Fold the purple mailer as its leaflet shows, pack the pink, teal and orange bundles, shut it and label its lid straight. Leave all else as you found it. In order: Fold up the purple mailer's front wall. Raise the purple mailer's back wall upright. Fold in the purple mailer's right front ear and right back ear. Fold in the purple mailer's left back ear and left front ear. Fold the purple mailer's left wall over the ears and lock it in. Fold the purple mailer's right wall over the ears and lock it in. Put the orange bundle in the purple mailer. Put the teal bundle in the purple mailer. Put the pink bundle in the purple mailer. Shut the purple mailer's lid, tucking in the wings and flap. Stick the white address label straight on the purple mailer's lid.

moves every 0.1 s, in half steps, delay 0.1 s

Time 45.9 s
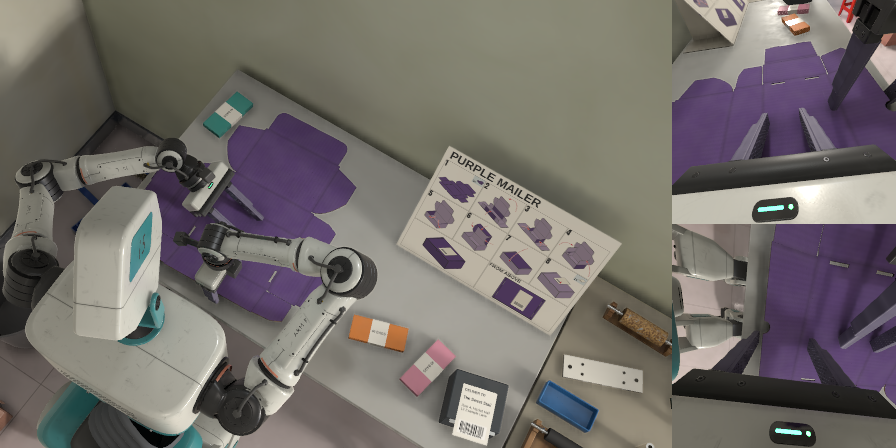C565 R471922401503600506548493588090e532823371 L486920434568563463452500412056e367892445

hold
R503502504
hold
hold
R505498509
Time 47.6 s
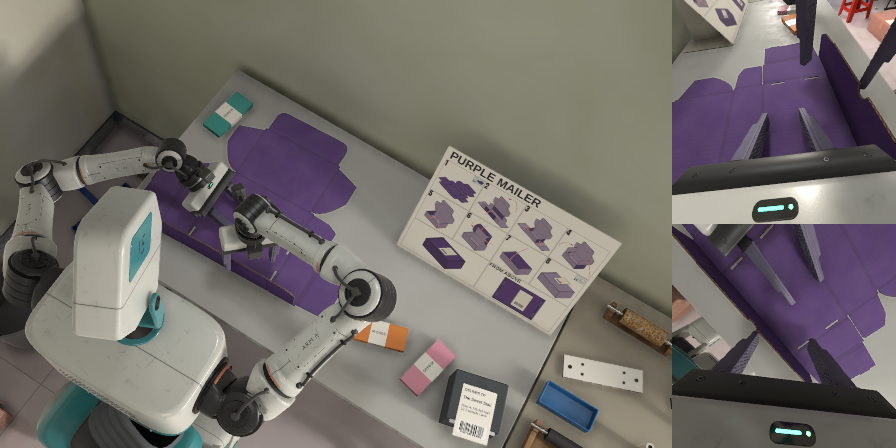C565 R485909410495600503598505518091e540818359 L485920434568563463452500412056e367893445

R524538527519522543500e577568433 L494546499
R519538525520510541500e569574436 L494532499
R513534520517504533500e550566448 L490512502504498511500
R507528512511502519500e525540472 L482494509500492513500
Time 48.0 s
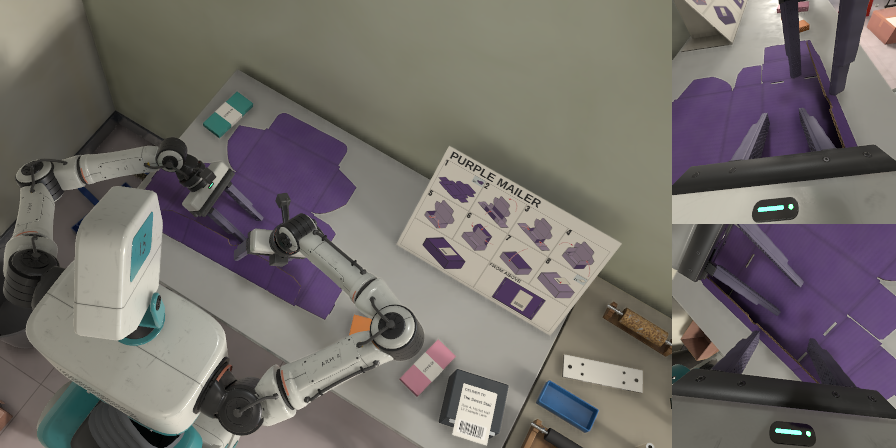C565 R489915415466592518594533506090e554831346 L485920434567565464452500412056e368892445

R505522504 L474476516497484521500
R501518503 L455472534490470529500
L433484545484458537500
R502518501 L425490550482452542500
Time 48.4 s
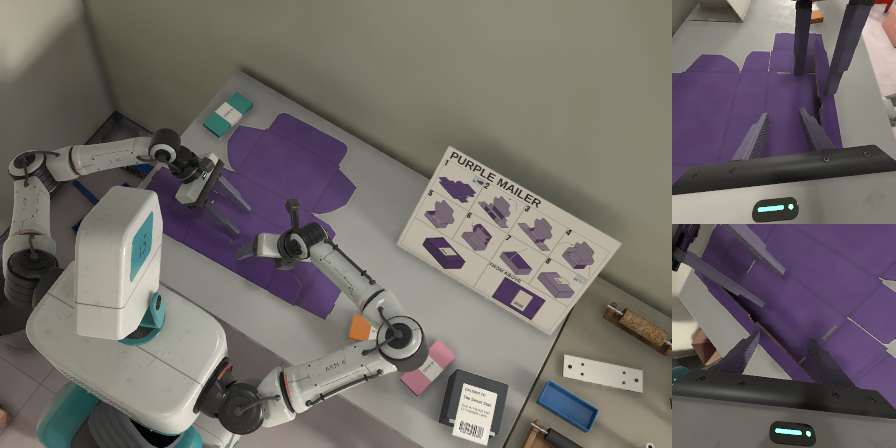C565 R490917415462590522592538506090e558836342 L477916439560574471470488405056e365886448

L425492550482450542500
L424494546484448541500
L424498543485448540500
L422502538488446539500
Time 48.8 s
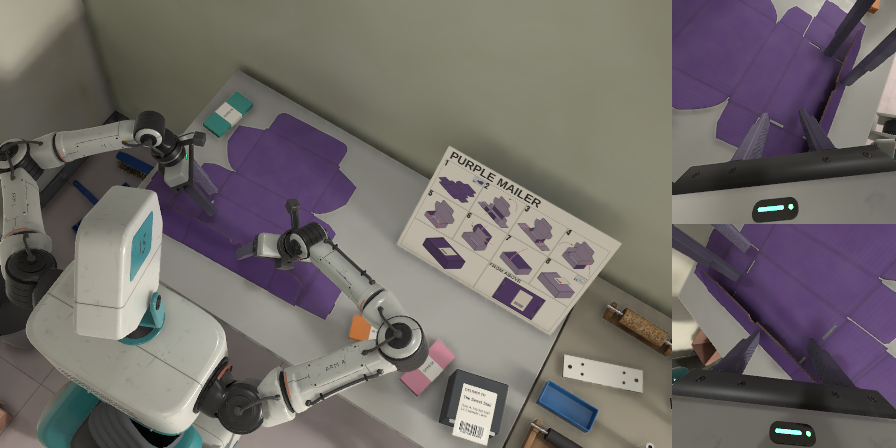C565 R490917415462590522592538506090e558836342 L459914449544588481514472405056e359877449

L418506531491444538500
L416510526494444535500
L414514521497442534500
L415514519499442533500
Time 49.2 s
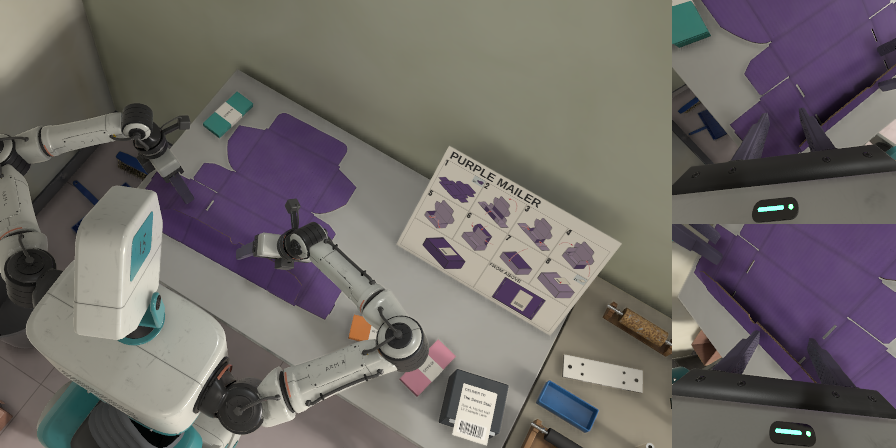C565 R490917415462590522592538506089e558836342 L441915455525596490560477423056e354871448

L419516516499444530500
L441526511500460522500
L467534508500478513500
L487530505499490506500
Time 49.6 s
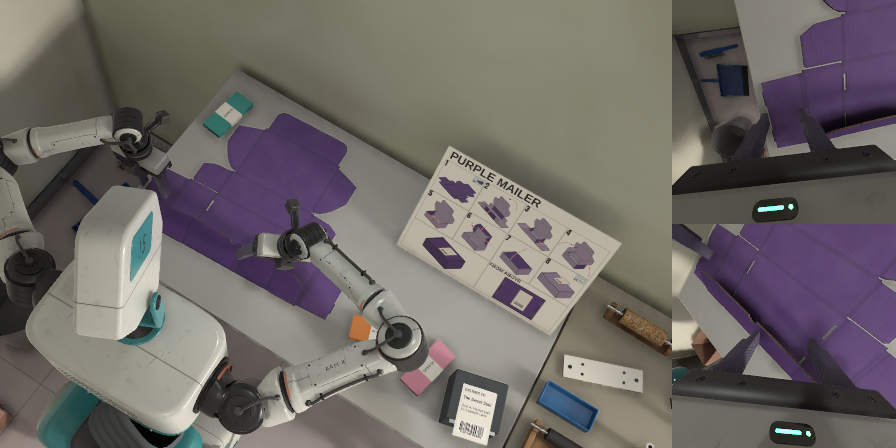C565 R490917415462590522592538506089e558836342 L425920458509600496586491450056e348869446

L496522503
L502512501
L502508501
hold
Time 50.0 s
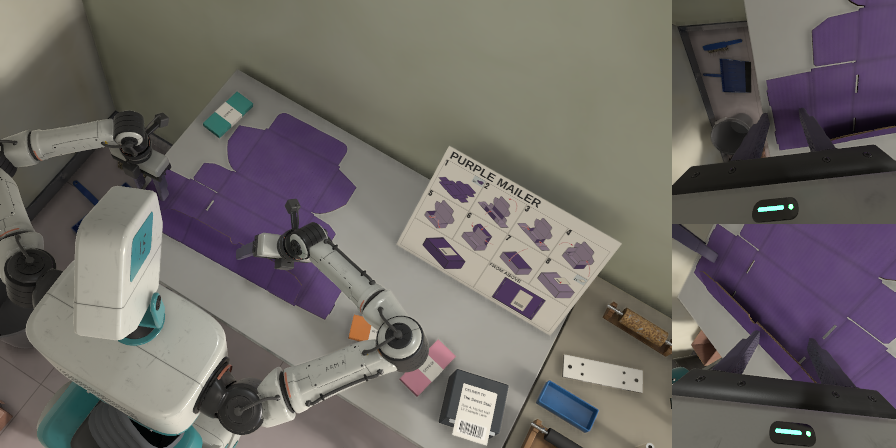C565 R490917415462590522592538506089e558836342 L424923458507600497588493452056e348870445

hold
R502528501 L508504493498500499500
R502536501 L513502486498498499500
R502538501 L514502489
L511500496
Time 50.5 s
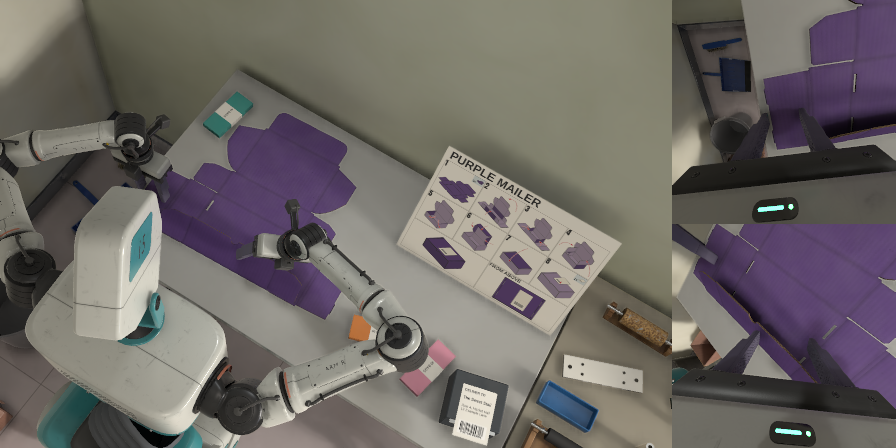C565 R490917415462590522593537506089e558836343 L425923456506600496588493453056e349870446

L510494498
L510484498
L513470495
L517460493e512482508
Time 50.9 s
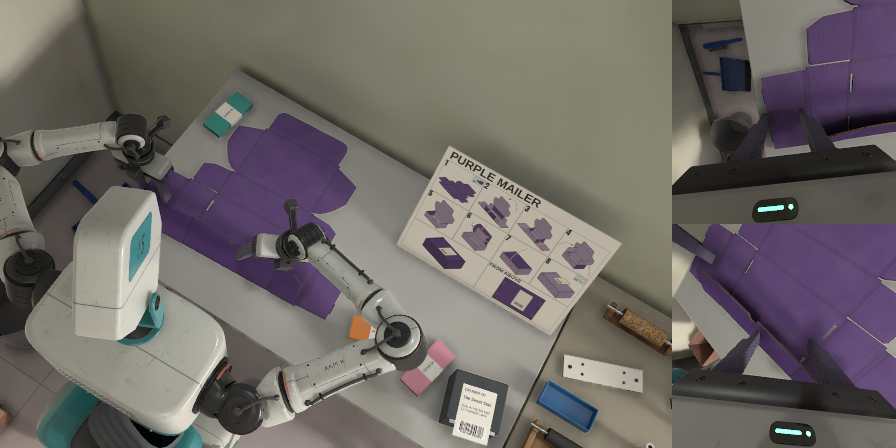C565 R490918415463590522593536506089e557835343 L425921456506600497588493453057e350870446

L522460491e515478510
L528466489e522488510
L531470486e528492511
L535472484e528482511
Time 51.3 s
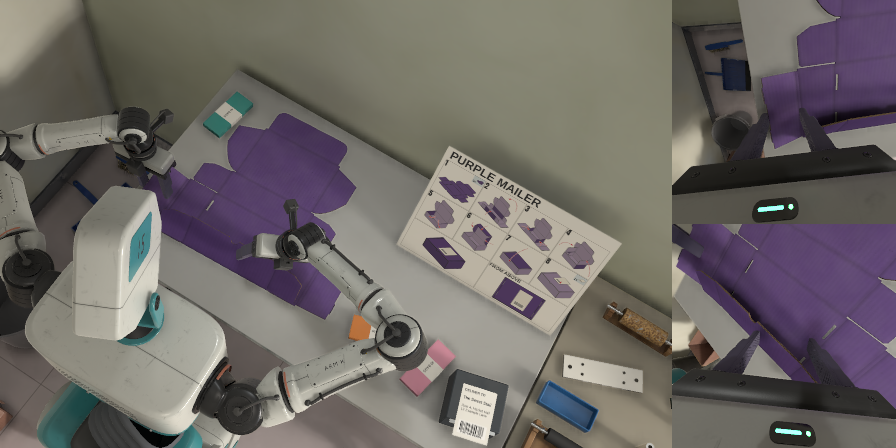C565 R490918415463590522593536506089e557835343 L428912455506600497588494453057e353866449

L537478483e522474510
L534484485e522480509
L518484495e512486503
L505486512e496480500
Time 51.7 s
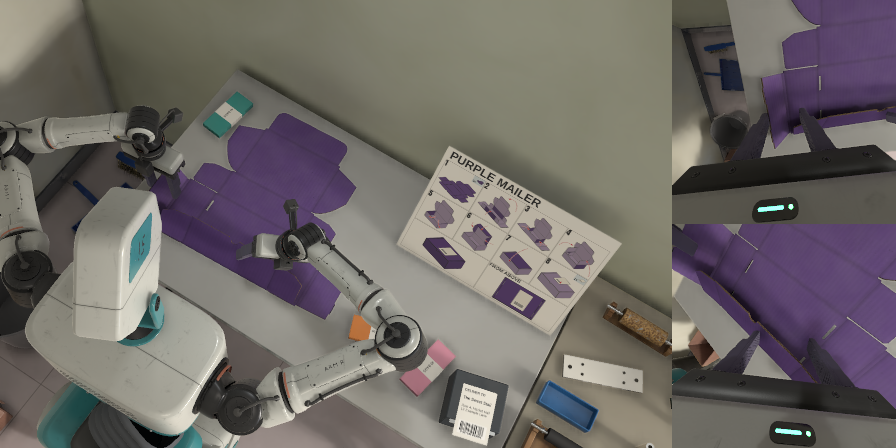C565 R490918415463590522593536506089e557835343 L434906452506600497588494453057e359862451

L528500538e515482505
L558518559e549496513
L572526566e568502515
L572530566
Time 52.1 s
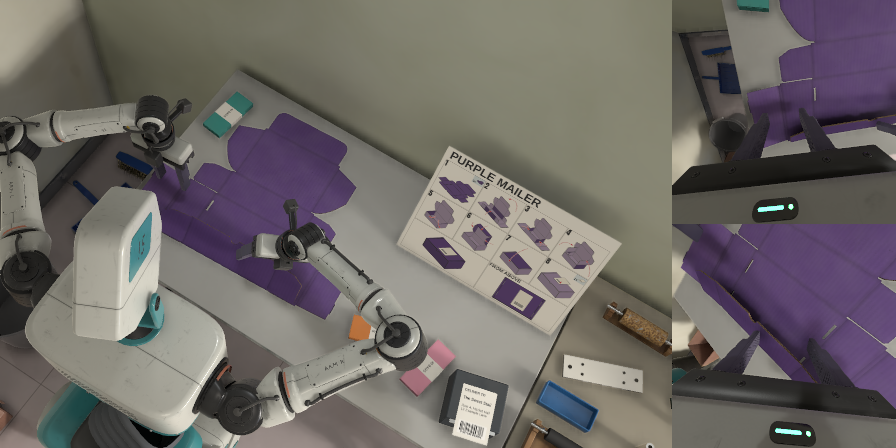C565 R490918415464590522593536506089e557835343 L440906458507600496588492453056e364859453

L564536560
L552542548501500498500
L533550529
L514556513
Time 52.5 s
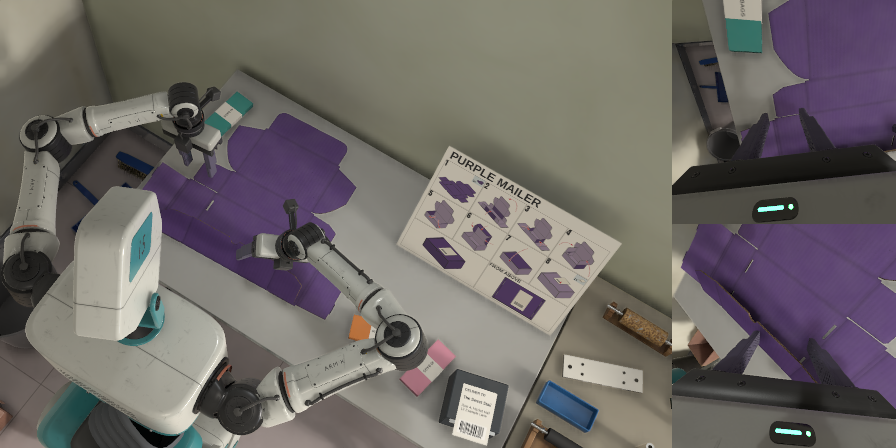C565 R490918415464590522593536506089e557835343 L454913471507600495588492453056e378861455

L504546506
L501530503
L501516503
hold
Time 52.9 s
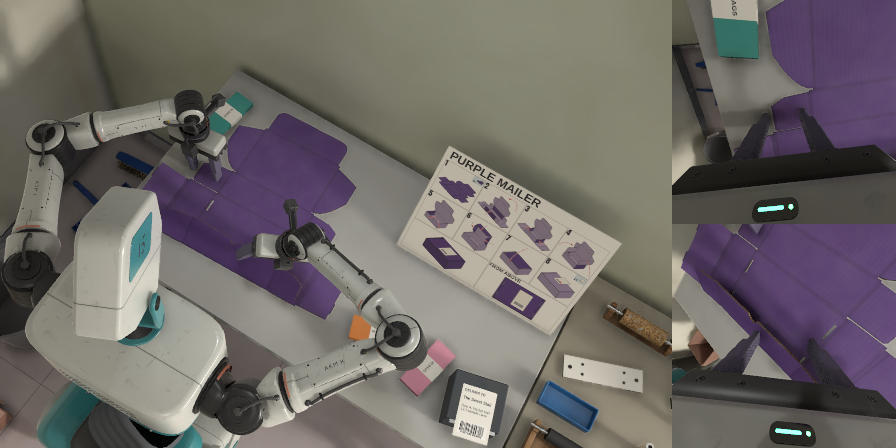C565 R490918415464590522593536506089e557835343 L455922472507600496588492453056e379865454

hold
L510504498
L515502492500502500500
L515502492
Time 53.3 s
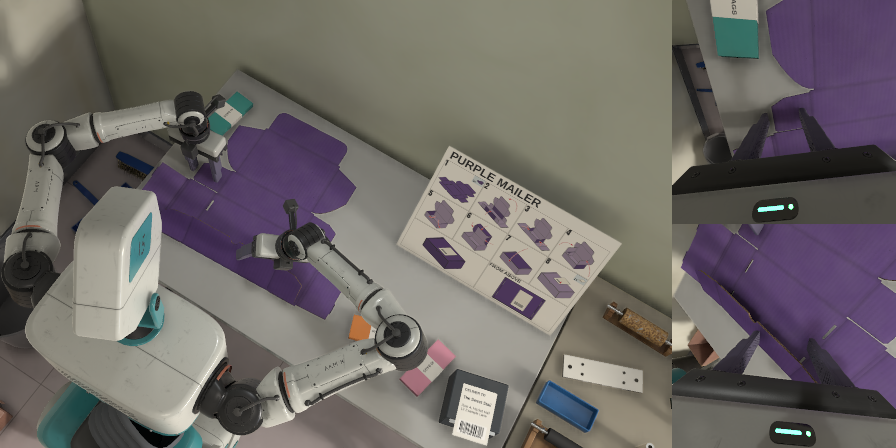C565 R490918415464590522593536506089e557835343 L455923472507600496588492453056e379865454

L510500498
L509494500
L509486500
L511476496
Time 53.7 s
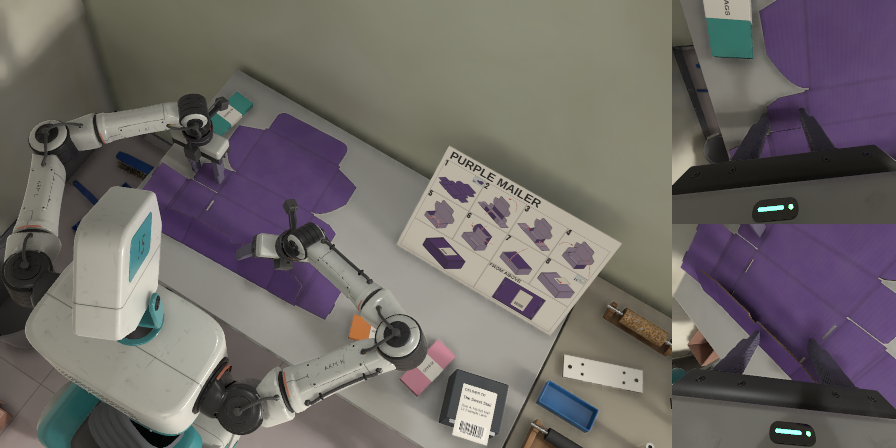C565 R490918415464591522593536506089e557835343 L457922471507600497588493453057e381865454

L515468496
L519466494
L521470493497500496500
L525472490495500493500
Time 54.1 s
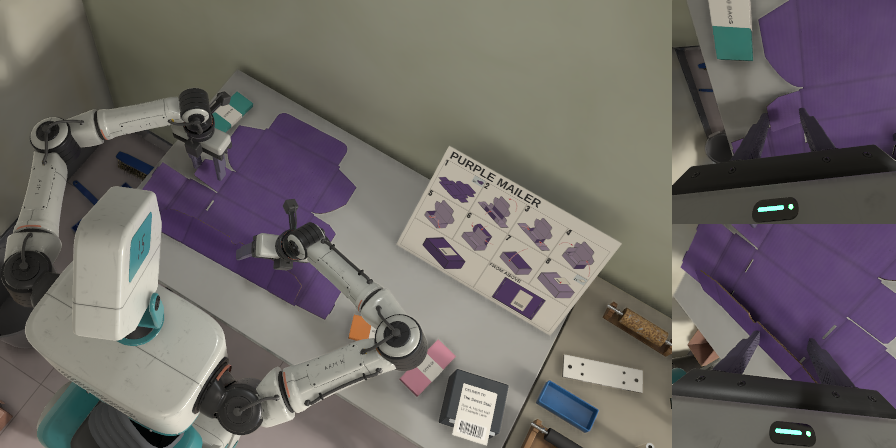C565 R490918415464591522593536506089e557835343 L458915470506600497588493453057e382862455

L525474490494500490500
L507478499493502488500
L488488510493502488500
L475514519493500488500
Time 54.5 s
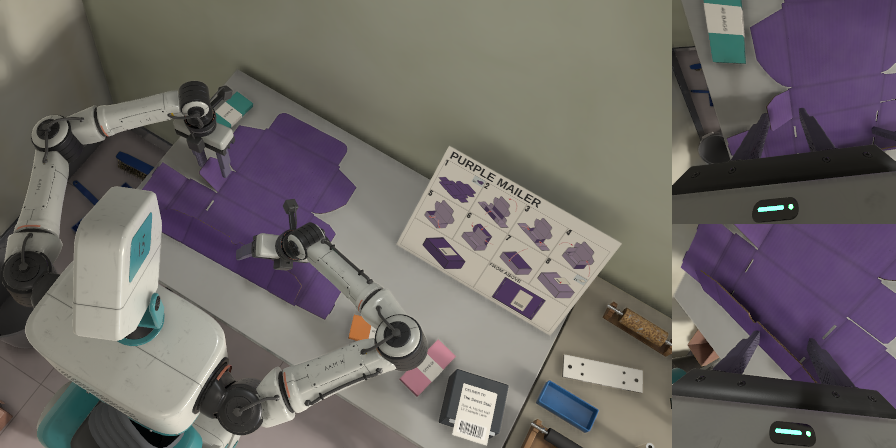C565 R490918415464590522593536506089e557835343 L461909468512599493587486453056e382860455

R502534501 L472544520492500489500
L481558515492500489500
L494556508494500490500
L498534504496500494500
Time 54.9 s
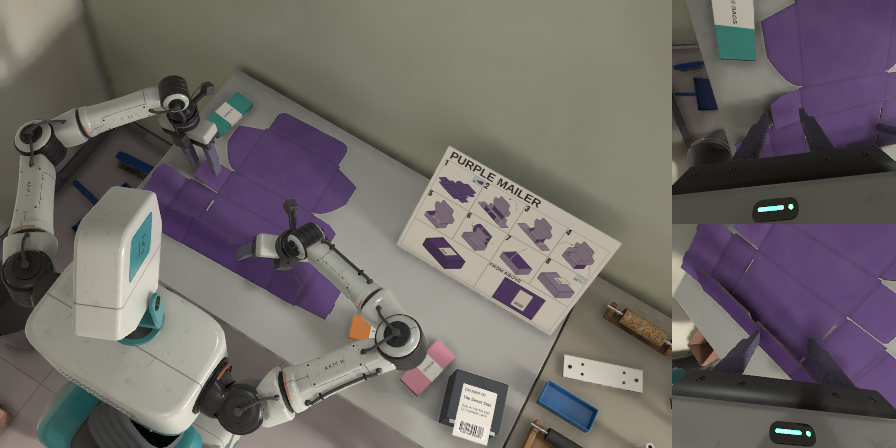C565 R490918415464591522593536506089e557835343 L455916472521597488585476454056e373866454

L501512503
hold
hold
hold
